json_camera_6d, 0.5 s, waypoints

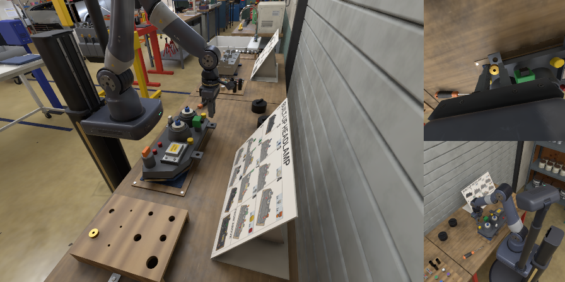R 0 -121 840, 3 78 62, -25 61 -75, 21. Base. Camera 1417, -3 -78 -63
{"arm": {"position": [0.000, -0.121, 0.840], "rotation": [0.967, 0.136, -0.214, -0.252, 0.610, -0.751], "gripper": 0.021}, "base": [0.000, 0.000, 0.000]}

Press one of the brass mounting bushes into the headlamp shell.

{"arm": {"position": [0.000, -0.109, 0.850], "rotation": [0.969, 0.126, -0.211, -0.243, 0.612, -0.753], "gripper": 0.000}, "base": [0.000, 0.000, 0.000]}
